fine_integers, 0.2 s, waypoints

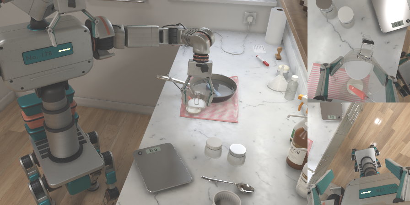R 337 64 415, 0 0 -100, 0 -100 0, 144. L 567 476 128, 21 -18 -96, -66 -75 0, 98. Camera 1398 -251 859, -71 43 -56, 53 85 0
33712,6355,41533,-31408,-5,21,14390,56692,47646,12767,28201,-10686,3975,9844

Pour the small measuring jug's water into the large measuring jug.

33683,6323,41548,-31410,-4,4,14393,56153,47887,12561,28257,-10309,4188,8845
